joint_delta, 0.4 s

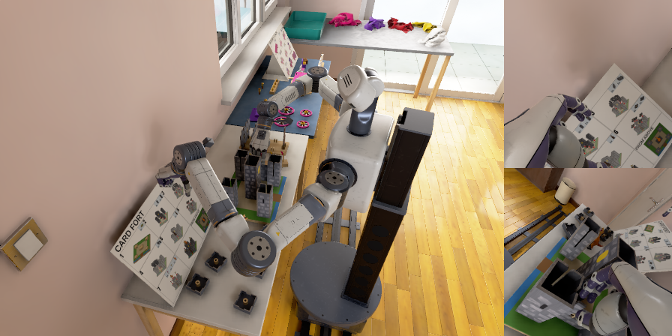R joints 95 43 -97 115 112 -50 -36, 424 -38 138, 2 4 -100, -16 99 4, 17, tips 15 31 125, 23 63 126, 6 63 125, -10 40 66, -21 39 59. L joints 95 74 -69 103 84 -80 21, 540 387 296, 0 0 -100, -99 13 0, 74, tips 15 -3 124, 24 -91 126, 7 -91 125, -10 -40 66, -21 -39 59. Torso joints 557. Base. Camera -45 977 1060, 35 -67 -65, -90 -44 -2

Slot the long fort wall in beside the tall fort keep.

R568576482482475504653501t500500500i501500500m500500500r500500500l500500500 L495616515520559506410499t500500500i500500500m500500500r500500500l500500500 B500500500
